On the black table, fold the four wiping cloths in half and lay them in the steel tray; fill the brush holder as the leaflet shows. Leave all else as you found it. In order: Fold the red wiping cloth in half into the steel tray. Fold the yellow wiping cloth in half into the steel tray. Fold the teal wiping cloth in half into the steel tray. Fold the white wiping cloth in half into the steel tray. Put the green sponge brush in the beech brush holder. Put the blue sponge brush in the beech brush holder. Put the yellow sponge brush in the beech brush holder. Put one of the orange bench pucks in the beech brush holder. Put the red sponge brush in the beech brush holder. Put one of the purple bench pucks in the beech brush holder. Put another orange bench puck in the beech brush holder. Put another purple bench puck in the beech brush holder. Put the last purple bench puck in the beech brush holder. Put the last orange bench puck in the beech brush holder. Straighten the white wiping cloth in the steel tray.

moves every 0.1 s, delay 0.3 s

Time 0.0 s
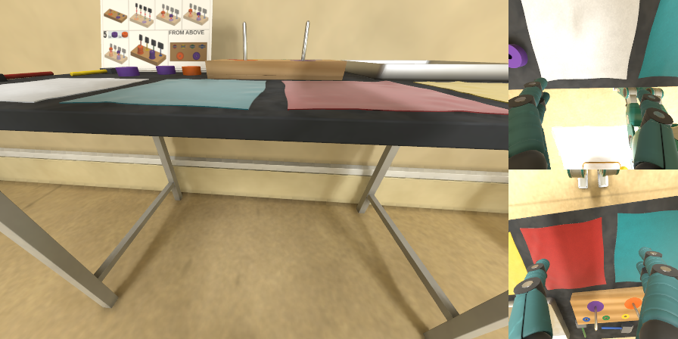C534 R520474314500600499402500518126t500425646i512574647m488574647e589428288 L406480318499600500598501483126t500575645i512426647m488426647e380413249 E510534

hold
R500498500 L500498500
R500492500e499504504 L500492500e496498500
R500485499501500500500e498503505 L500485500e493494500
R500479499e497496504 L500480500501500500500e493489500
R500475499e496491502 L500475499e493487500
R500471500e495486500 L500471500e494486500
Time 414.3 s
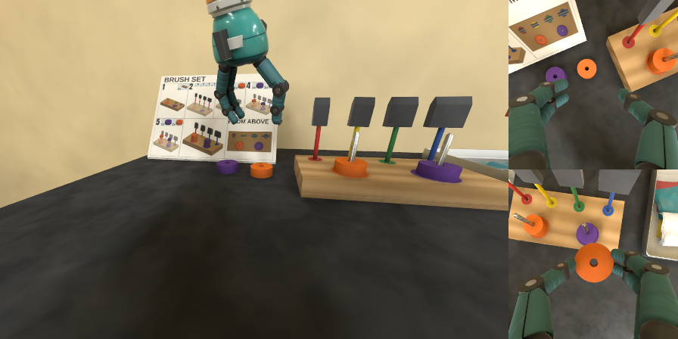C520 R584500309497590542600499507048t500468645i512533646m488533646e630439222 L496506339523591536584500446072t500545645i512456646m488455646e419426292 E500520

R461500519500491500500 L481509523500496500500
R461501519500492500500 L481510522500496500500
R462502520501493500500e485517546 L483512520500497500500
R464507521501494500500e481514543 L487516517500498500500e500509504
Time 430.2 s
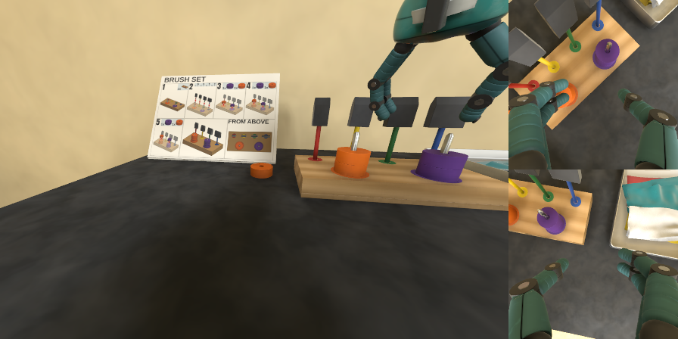C520 R611498301496591542600500510072t500455645i512544647m488544647e625434203 L555502318534590526559500419072t500545645i512456646m488456646e464431293 E500520

R466500511500495500500 L455499500
R465500510500495500500 L455501500e458495497
R465500509500495501500 L454502500499500501500e458496495
R464499509500494501500 L454503501e457499494
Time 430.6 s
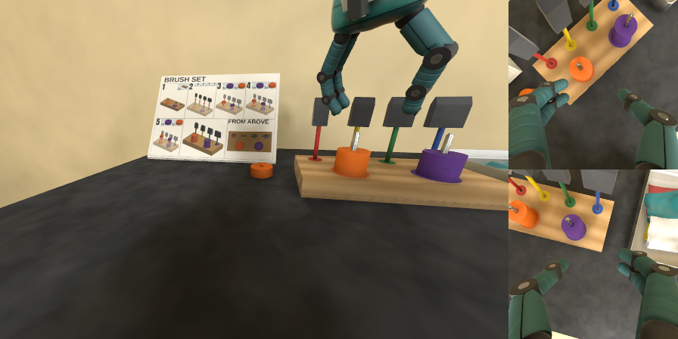C520 R594498306493591541598500518072t500455645i512544647m488544647e628436216 L532500317535590526559500419072t500545645i512456646m488456646e439425294 E500520

R464499510500494500500 L455502501499500500500e457501492
R464501510500494500500 L455504501e457503490
R465500509500494500500 L454503501
R465500509500494500500 L454503501
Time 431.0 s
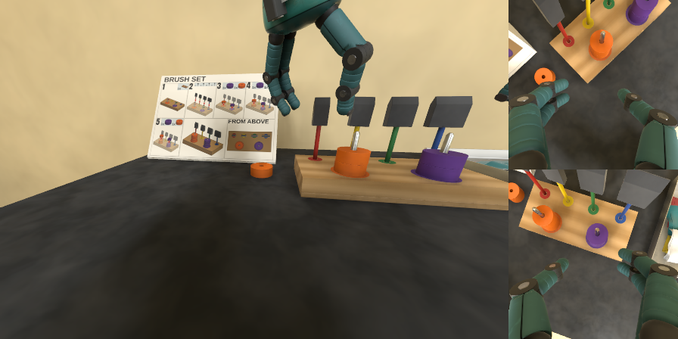C520 R581498310489591541597500525072t500455645i512544647m488544647e631440226 L514500317534590525559500419072t500545645i512456646m488456646e425424293 E500520

R464500509500494500500 L454503500
R464500510500495500500 L455503500
R464500510500495500500e486514543 L455503498e462507476
R463501511500494500500 L455504495e462507472
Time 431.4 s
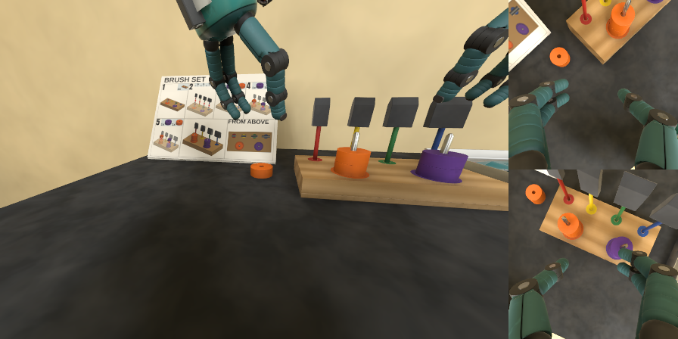C520 R565498314486591539594500533072t500455645i512544647m488544647e631448244 L494502318535590525559500419072t500545645i512456646m488456646e406426287 E500520

R462502512500494500500 L456503492
R462503513500494500500 L456504490
R461503513501495501500 L456504489499500500500
R461503513501495501500 L456504488
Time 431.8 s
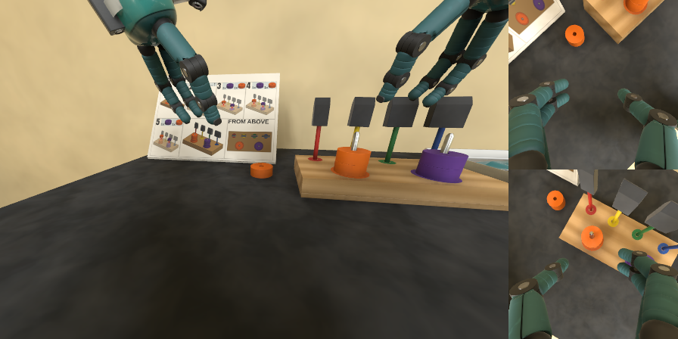C520 R549498319483591538591500541072t500455645i512544647m488544647e625455264 L474503316535590525559500420072t500545645i512456646m488456646e388430276 E500520

R462503513500494500500 L456504488
R462503513500494500500 L456505489
R462504513500495500500e468503526 L456505489
R462504514500495500500 L456505488
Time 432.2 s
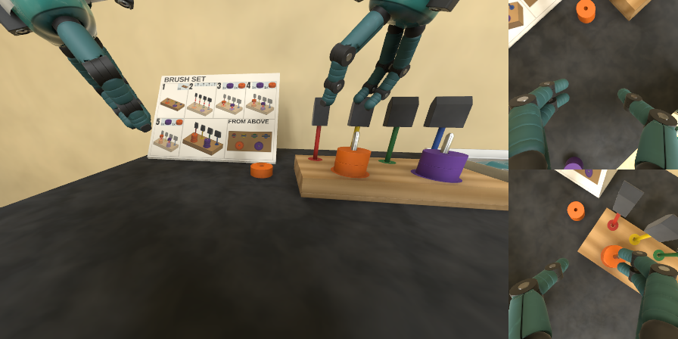C520 R532500325479591537587500549072t500455645i512544647m488544647e613460281 L455505312535590525559499420072t500545645i512456646m488456646e372437261 E500520

R464505515501494500500 L457504487
R470509519501495500500 L458506484
R475513524500496501500 L461507480e493520455
R481518528500496501500 L463509477e496522455
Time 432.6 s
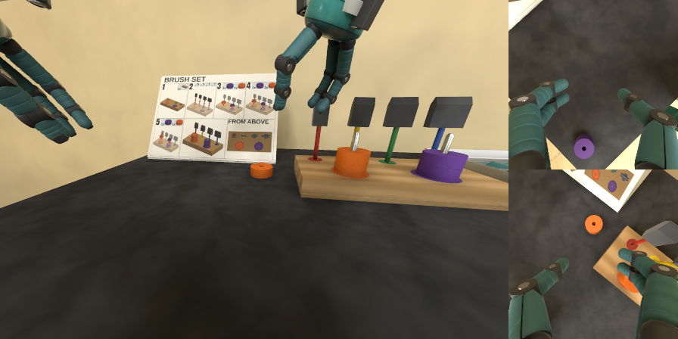C520 R515501331476591534583500556072t500455645i512544647m488544647e599463293 L435507306535590525559500420072t500545645i512456646m488456646e362445241 E500520

R486521530500496500500 L465511476499500500500e499520456
R491524529501497500500 L469514477e502515460
R496528526501498500500 L473518480e504512468
R502525519 L482517487
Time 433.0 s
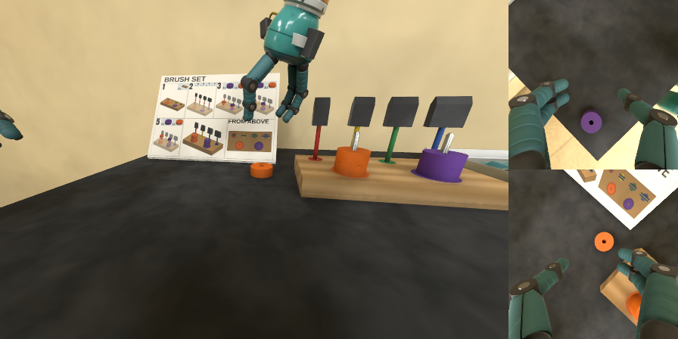C520 R503507341474591532579501562072t500455645i512544647m488544647e588467299 L418510298534590526559500420072t500545645i512456646m488456646e359453221 E500520

R504518512 L489515493
R503511506 L495509497
hold
R500500500
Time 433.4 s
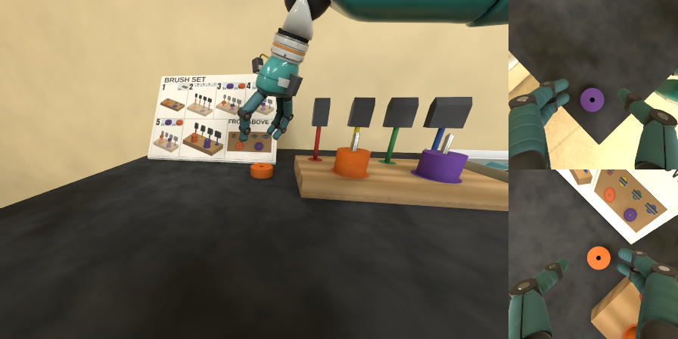C520 R501518352473591532576500564072t500455645i512544647m488544647e584473301 L406517290535590525559499420072t500545645i512456646m488456646e360459206 E500520

hold
L500500500
R500502500 L500502499
R500505500 L499504499
R500506500 L499505499
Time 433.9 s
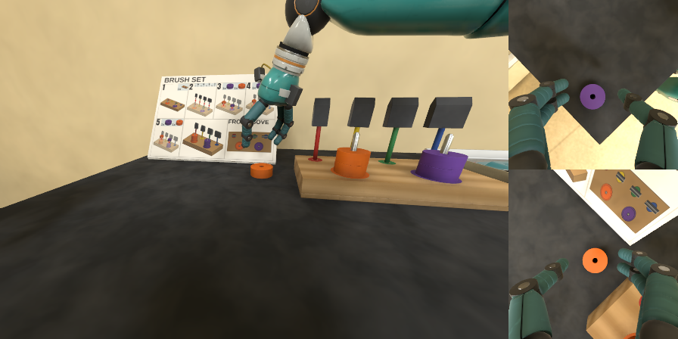C520 R502521353473591532577500564072t500455645i512544647m488544647e584475301 L405520289534591525560500420072t500545645i512456646m488456646e360459205 E500520

R500505500 L499506499
R501505500 L498506498
R501505500 L498505498
R500505500 L499505498
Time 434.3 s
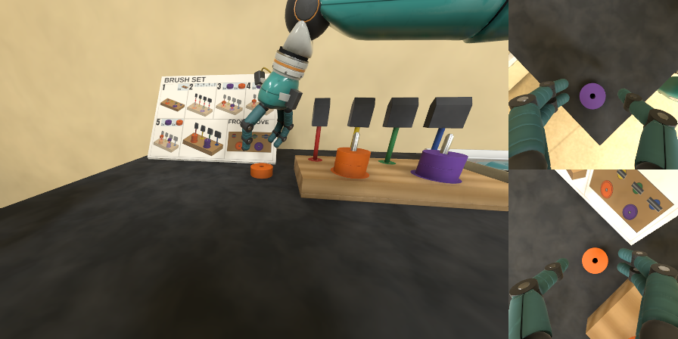C520 R502523353473591532577500564072t500455645i512544647m488544647e584476301 L405521288534591525560500420072t500545645i512456646m488456646e360459205 E500520

R500505500 L499505498
R500506500 L498505498
R500506500 L498506499500501501500
R500505500 L499506499
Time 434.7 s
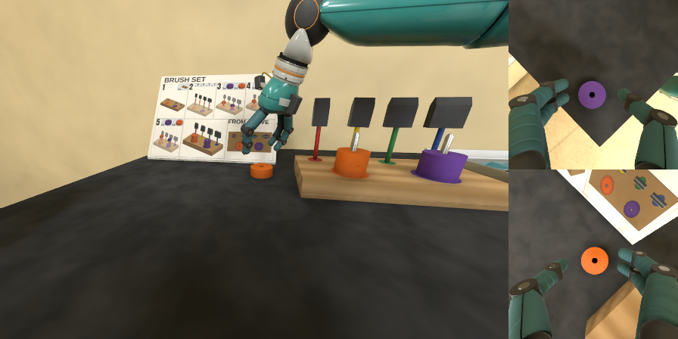C520 R502525353473591532576500564072t500455645i512544647m488544647e584477300 L404524288534591525560500420072t500545645i512456646m488456646e360459204 E500520

R501505500 L499505499500500500500
R501505500500499501500 L499505499
R500505500 L499505498
R500505500500500500500 L499506498
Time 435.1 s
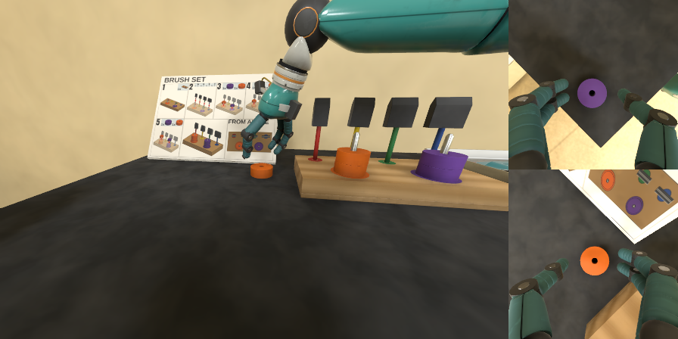C520 R502528353473591532577500564072t500455645i512544647m488544647e584478300 L403526287534591525559500419072t500545645i512456646m488456646e361458204 E500520

R500506500 L499506499
R500506501 L499506500
R500506500 L500505500
R500506500 L500505500
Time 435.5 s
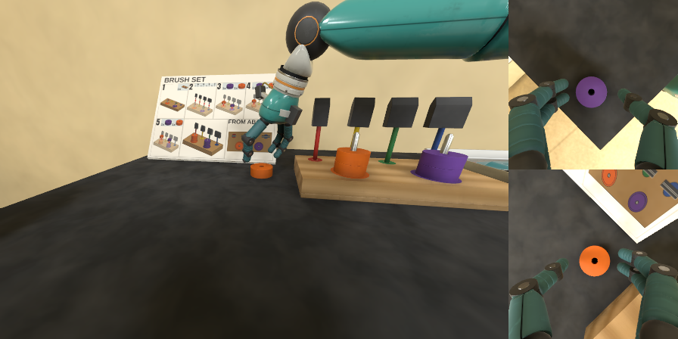C520 R502530353472591532576500565072t500455645i512544647m488544647e584480300 L403529286534591525559500419072t500545645i512456646m488456646e361458204 E500520

R500505500 L500506499e500495502
R500505500e500499500 L500506499e501494503
R500506500 L500505500e500495503
R500505500 L500505500
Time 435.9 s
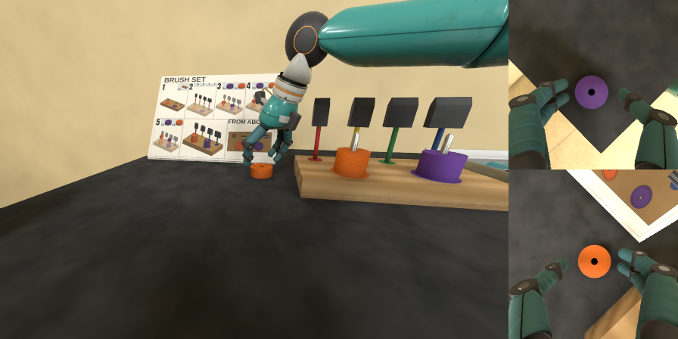C520 R502533353472591532576500565072t500455645i512544647m488544647e584482300 L403531286534591525559500419072t500545645i512456646m488456646e361457205 E500520

R500506500 L500506500
R500505500 L500506500
R500506500 L500506500e500495506
R500505500 L500505500e500494505
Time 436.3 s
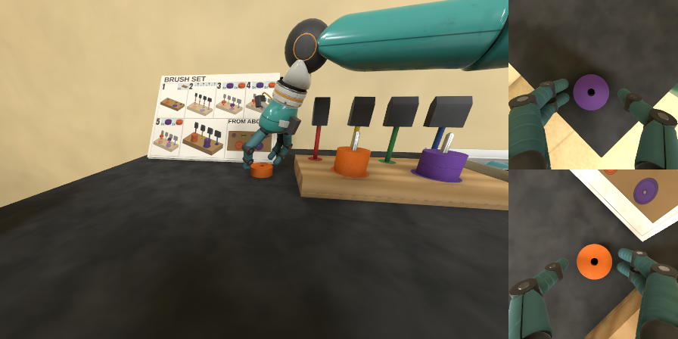C520 R502535353472591532576500565072t500455645i512544647m488544647e584482300 L403533286534591525559500419072t500545645i512456646m488456646e360455206 E500520

hold
hold
R500500500 L500500500
hold
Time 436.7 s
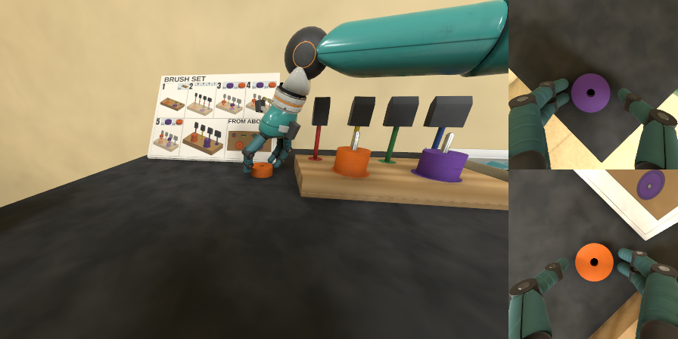C520 R502537353472591532576500565072t500455645i512544647m488544647e584483300 L403535286534591525559500420072t500545645i512456646m488456646e360454207 E500520

R500501500
R500502500
R500503500t500505500i500495500m500495500 L499501501t500495500i500505500m500505500
R500503500
Rt500505500i500495500m500495500 Lt500495500i500505500m500505500
Rt500505500i500495500m500495500 Lt500495500i500505500m500505500
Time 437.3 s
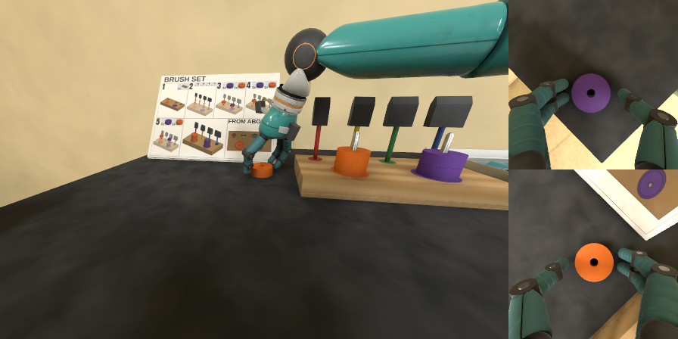C520 R502538353472591532576500565071t500455645i512544647m488544647e584483300 L403535286534591525559500419071t500545645i512457647m488457646e360453208 E500520

Rt500505500i500495500m500495500 Lt500495500i500505500m500505500
Rt500505500i500495500m500495500 Lt500495500i500505500m500505500
Rt500505500i500495500m500495500 Lt500495500i500505500m500505500
Rt500505500i500495500m500495500 Lt500495500i500505500m500505500
Rt500505500i500495500m500495500 Lt500495500i500505500m500505500
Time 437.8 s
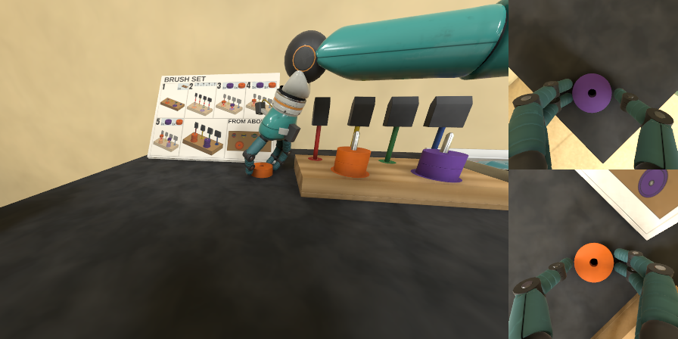C520 R502538353472591532576500565059t500462645i512537647m488539647e584483300 L403536287534591525559500419058t500538645i512463647m488463646e360453208 E500520

Rt500499500i500499500m500495500 Lt500499500i500501500m500501500
Rt500499500i500500499m500495500 Lt500492499i500505499m500505499
Rm500495500 Lt500486497i500510498m500510498
Rm500495500 Lt500483495i500513497m500512497
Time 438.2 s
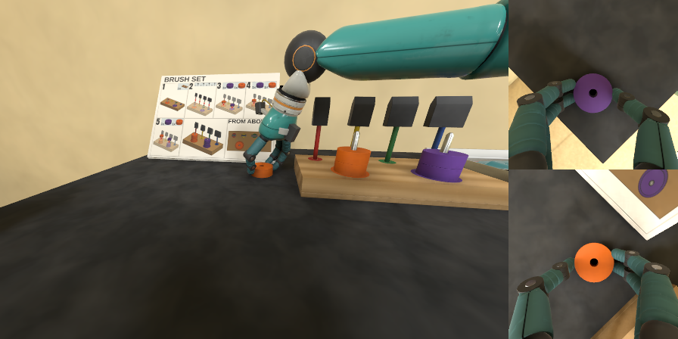C520 R502538353472591532576500565051t500466646i512534647m488535647e584483300 L403536287534591525559500419050t500534646i512467647m488467647e360453208 E500520

Rt500502499i500499500m500498499 Lt500484496m500512498
Rt500509499i500494500m500494499 Lt500483496i500514497m500514498
Rt500515497i500489499m500489498
Rt500517496i500487498m500487497
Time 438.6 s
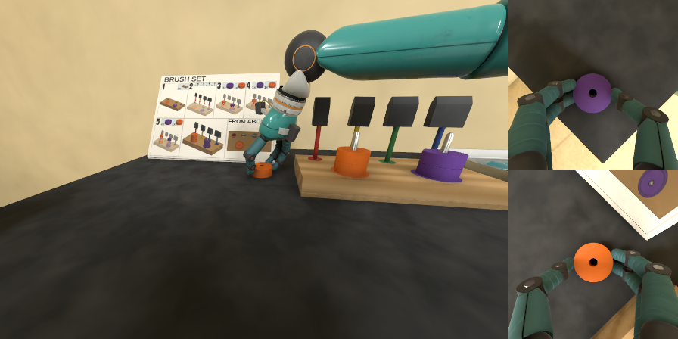C520 R502538353472591532576500565052t500465646i512534646m488533647e584483300 L403536286534591525559500420048t500532645i512467646m488467646e360453208 E500520

Rt500517496i500486497m500485497
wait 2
R499492499 L500492500
R499482498 L501482501
R499471496 L504473503
R499466492500501500500 L508468506
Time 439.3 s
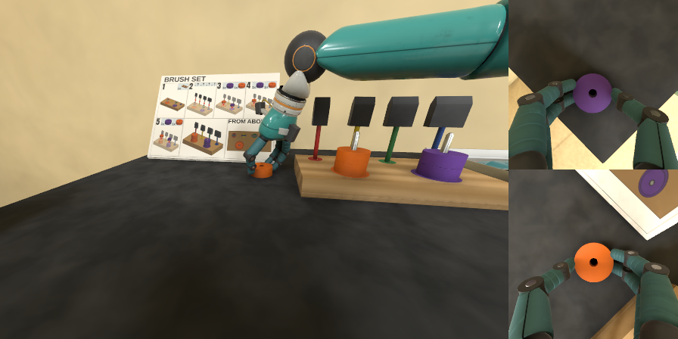C520 R502537353472591532576500565048t500467645i512532646m488532646e584483300 L403534286534591525559500419048t500532645i512468646m488468647e360454207 E500520

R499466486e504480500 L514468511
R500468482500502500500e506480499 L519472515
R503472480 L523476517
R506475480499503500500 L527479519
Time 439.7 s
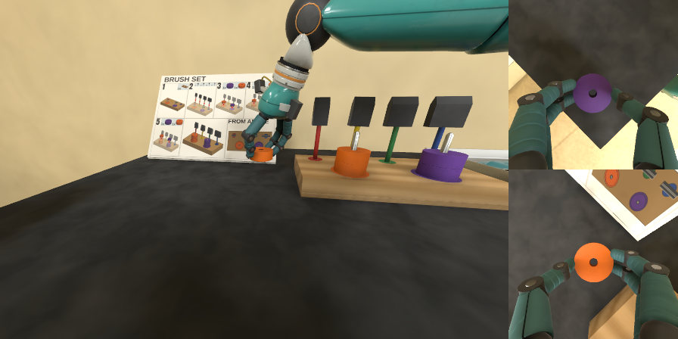C520 R502525350472591532577500564048t500467645i512532646m488532646e585478300 L405523288533591525559500419048t500532645i512468646m488468647e361453206 E500520

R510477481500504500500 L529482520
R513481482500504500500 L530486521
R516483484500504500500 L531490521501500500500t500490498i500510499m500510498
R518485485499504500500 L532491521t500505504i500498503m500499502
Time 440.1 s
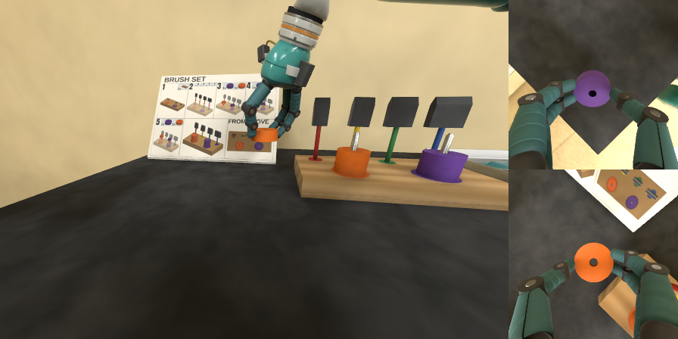C520 R504512341474590534580500560048t500467645i512532646m488532646e589470299 L417512297534591524559500419027t500521643i512477645m488477645e359450220 E500520

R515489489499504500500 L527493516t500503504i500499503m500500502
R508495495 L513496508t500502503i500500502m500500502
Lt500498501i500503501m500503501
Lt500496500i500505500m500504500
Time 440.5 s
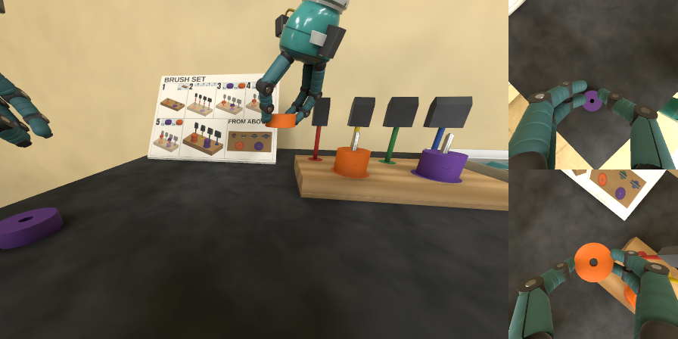C520 R511506335476591535583501556048t500467645i512532646m488532646e595467296 L429508305534591525559500419018t500517643i512482645m488482645e360447234 E500520

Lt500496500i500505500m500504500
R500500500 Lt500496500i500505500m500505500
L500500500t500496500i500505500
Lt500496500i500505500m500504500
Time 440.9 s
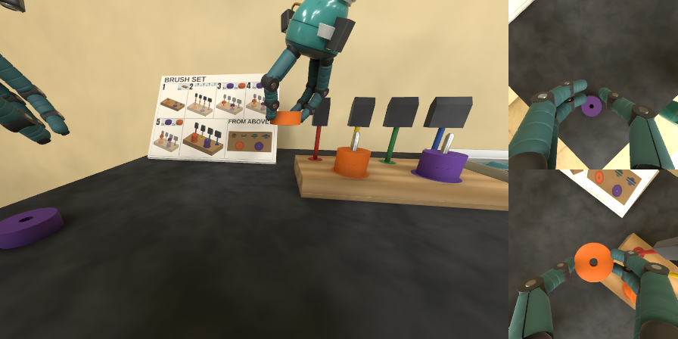C520 R512505334476591535584501555048t500467645i512532646m488532646e596466295 L431508306534591525559500419014t500515645i512484647m488484646e361446238 E500520

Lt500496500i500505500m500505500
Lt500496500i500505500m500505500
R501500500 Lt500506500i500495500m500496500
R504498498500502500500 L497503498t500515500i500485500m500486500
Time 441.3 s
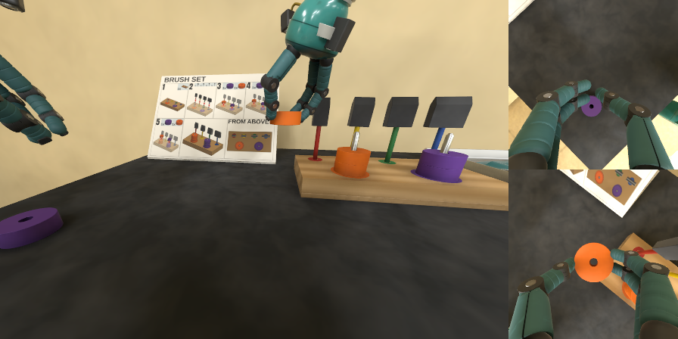C520 R512505334476591535584501555048t500467645i512532646m488532646e596466295 L431508306534591525559500419005t500511645i512489647m488488646e361446238 E500520

R509496496500503500500 L494505495t500524500i500477500m500477500
R514494495500505500500 L491508492t500527500i500473500m500473500
R518494494500506500500 L489511491t500524500i500476500m500476500
R521495495500506500500 L490512492t500515500
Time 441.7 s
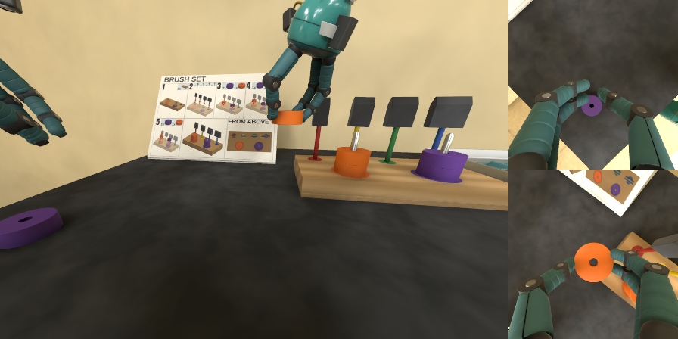C520 R513505333477591535584501554048t500467645i512532646m488532646e597466295 L430509305534591525559500419017t500518645i512484647m488484646e361446237 E500520

R522497495500506500500 L491512494
R522498496500506500500 L493512495
R522498497500505500500 L494511495
R522499498500504500500 L495511495m500499500
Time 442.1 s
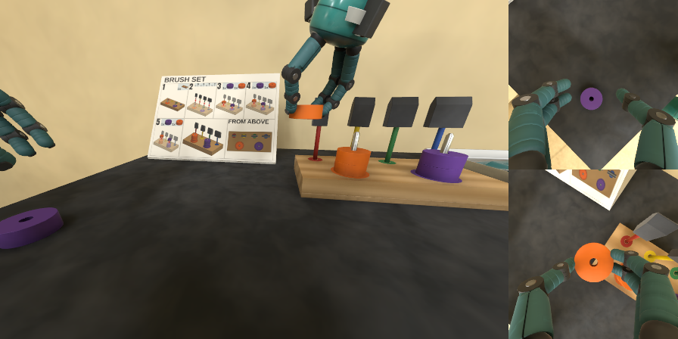C520 R521502331480591537589501546048t500467645i512532646m488532646e602464291 L426513302534591525559500419069t500544645i512458647m488458647e360447232 E500520

R522501499500504500500 L495511496
R521503500500504500500 L496512497
R521505501 L497512498
R521507502500502499500 L498512499
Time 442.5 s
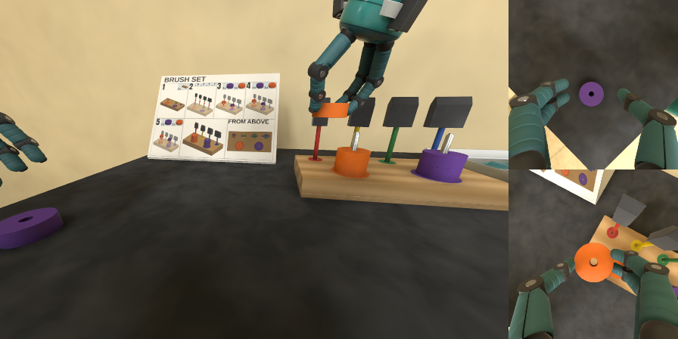C520 R531502330483590539592501539048t500467645i512532646m488532646e610463285 L423518300534591525559501419072t500545645i512456647m488456647e360448229 E500520

R520507502e513497485 L499512499
R516507502500501500500 L499510499
R511505502 L499507499
R506503501
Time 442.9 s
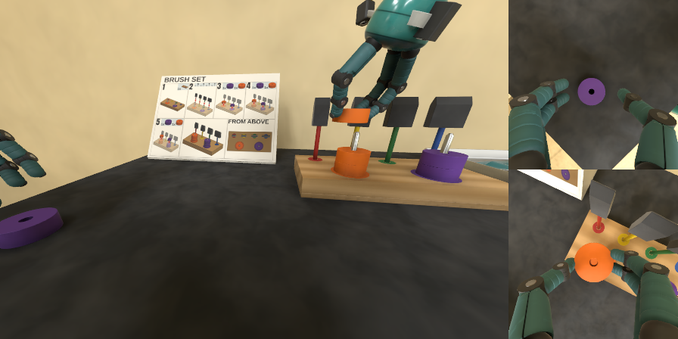C520 R540504331485590540593500536048t500467645i512532646m488532646e616463279 L422524299534591525559501419072t500545645i512456647m488456647e360448228 E500520

hold
R500500500
hold
L500501501
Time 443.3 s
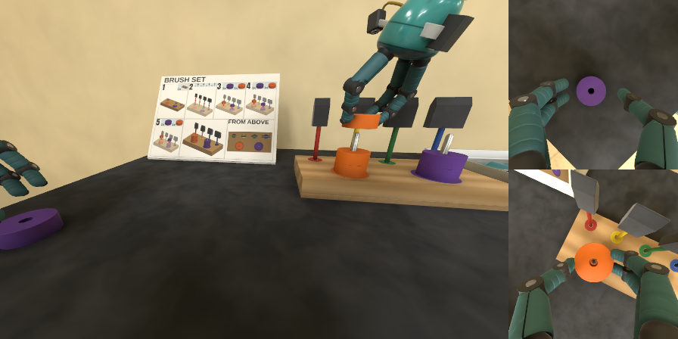C520 R544506331485590540594500535048t500467645i512532646m488532646e619463274 L422526299533591525559501419072t500545645i512456647m488456647e360448229 E500520

R500501500 L500503501
R499503501 L500505500
R499505501 L499505500
R500505500 L499506500
R500505500 L499506500
R500506500 L500506500
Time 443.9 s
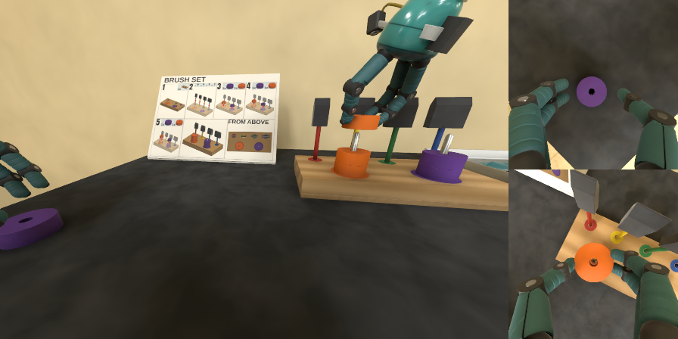C520 R544507331485590540594500535048t500467645i512532646m488532646e619463275 L422527299533591525559501419072t500545645i512456647m488456647e360448230 E500520

R500506500 L500505501
R500505500 L500505500
R500505500 L500506500
R500505500 L500506500
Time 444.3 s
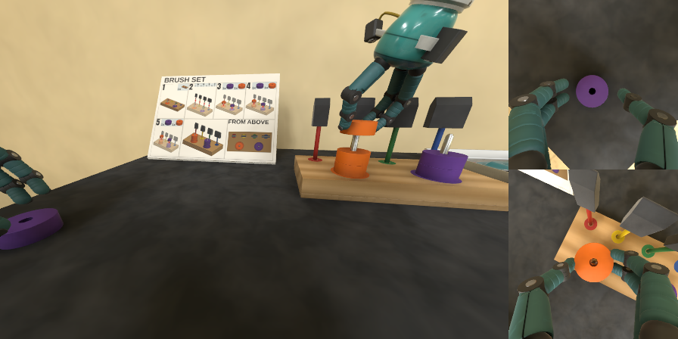C520 R544510331485591540594500535048t500467645i512532646m488532646e619464275 L421530299534591525559501419072t500545645i512456647m488456647e360449231 E500520

R500505500 L500506500
R500506500 L500506499
R500506500 L500505500
R500505500 L500505500
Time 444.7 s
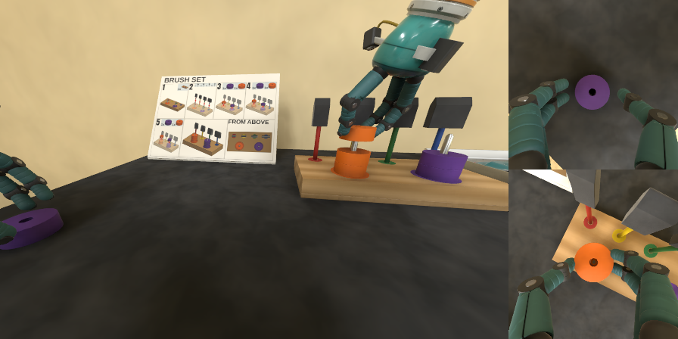C520 R544512331485590540594500535048t500467645i512532646m488532646e619465275 L421533299533591525559501419072t500545645i512456647m488456647e360449233 E500520

R500504500 L500506500
R500504500 L500506500
R500504500
R500503500 L500500500500500499500
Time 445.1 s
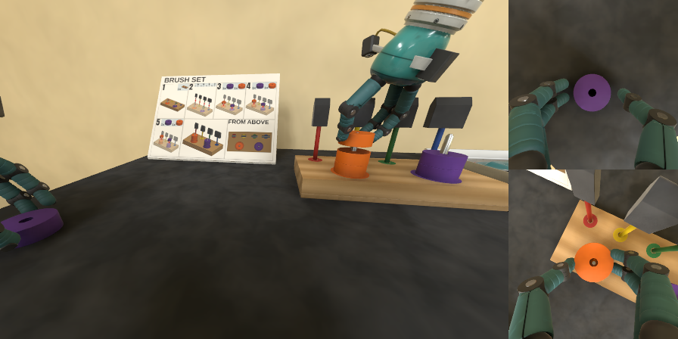C520 R544514331485590540594500535048t500467645i512532646m488532646e619466275 L421535299533591525559500419072t500545645i512456647m488456647e360449234 E500520

R500503500 L500500500
R500503500
hold
hold
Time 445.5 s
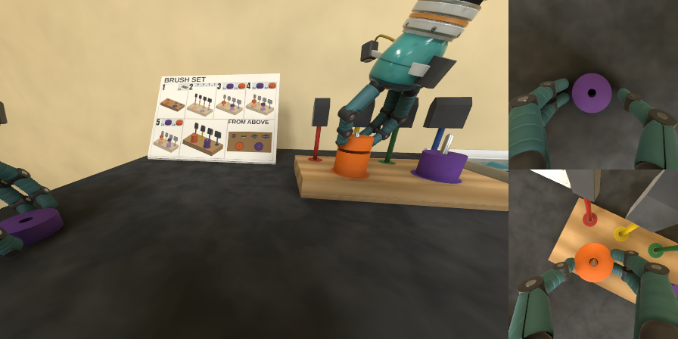C520 R544516331485591540594500535048t500467645i512532646m488532646e619467275 L421536299534591525559500419072t500545645i512456647m488456647e360449234 E500520

R500499500
hold
Lm500499500
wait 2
R500500500 L499500500
R500501500t500513498i500489498m500490499 L498500500t500496500i500504500m500504500
Rt500504499i500496499m500497499 Lt500495500i500505500m500505500
Rt500499500i500501500m500501500 Lt500495500
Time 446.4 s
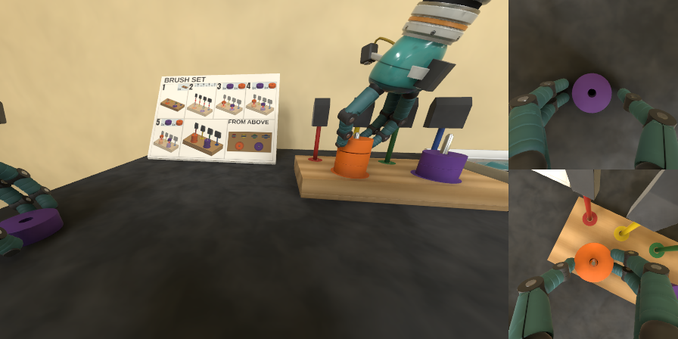C520 R544517331485591540594500535048t500467645i512532646m488532646e619468274 L421536299534591525559500419072t500545645i512456647m488456647e360449234 E500520

Rt500498500i500502500m500502500 Lt500495500i500505500m500505500
Rt500497500i500503500m500503500 Lt500495500i500505500m500505500
Rt500496500i500504500m500504500 Lt500495500i500505500m500505500
Rt500490500i500510500m500511500 Lt500495500i500505500m500505500
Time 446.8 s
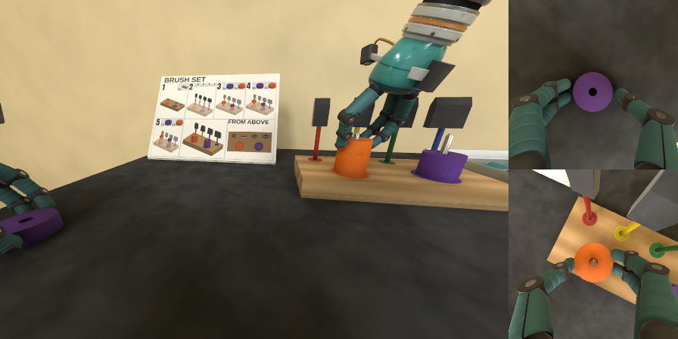C520 R544517331485591540594500535051t500465645i512533646m488533647e620468274 L421536299534591525559500419064t500541645i512461647m488459647e360449234 E500520

Lt500495500i500505500m500505500
Rm500507500 Lt500495500i500505500m500505500
Lt500501500i500501500m500505500
Lt500501500m500505500
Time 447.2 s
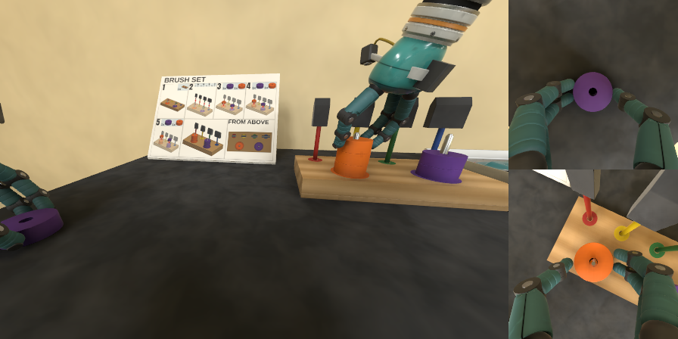C520 R544517331485591540594500535064t500459646i512539646m488539647e620468274 L421536299534591525559500419054t500535646i512466647m488464647e360449234 E500520

Lm500501500
Lt500492499i500505499m500503500
Lt500485497i500510498m500508499
Lt500480495i500514497m500512497
Lt500483495m500513497
Lt500483496i500515497m500514497
hold
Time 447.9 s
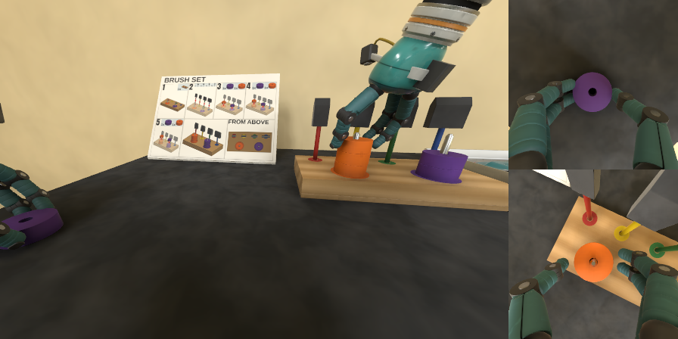C520 R544517331485591540594500535072t500455645i512544646m488544647e620468274 L421536299534591525559500419049t500533645i512467647m488467647e360449234 E500520

hold
R500495499 L502496501
R500489498 L505492502
R501484497 L510488505
R502482496 L514487507
R503483494 L519489509
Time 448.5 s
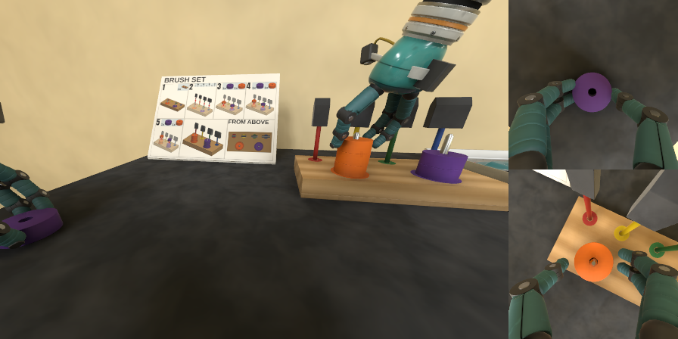C520 R544516331485591540594500535072t500455645i512544646m488544647e620467274 L421536299534591525559500419048t500532645i512467647m488467647e360449234 E500520

R503486492 L522493511
R504489492 L525495513
R504491492 L527496513
R504492490500501500500 L528497513e512496533
